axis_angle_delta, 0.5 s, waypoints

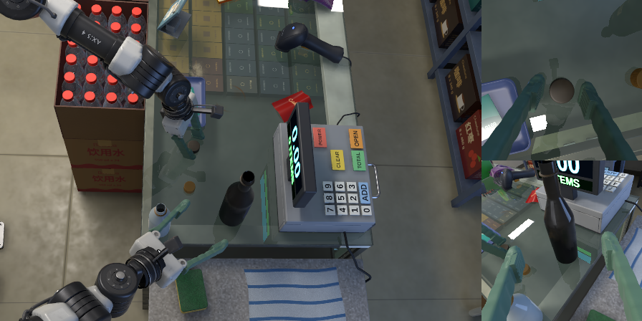R 772 -197 1142, 66 61 -44, 67 -74 0, 100. L 769 71 973, 28 -12 -95, -37 -93 0, 45. Camera 663 -552 2309, 15 39 -91, 99 -3 15

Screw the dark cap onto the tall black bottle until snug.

right position: 0.0 0.0 0.0; gripper: 9.2
left position: 0.0 0.0 0.1; rotation: 0.05 -0.73 0.68 0.4; gripper: 0.0
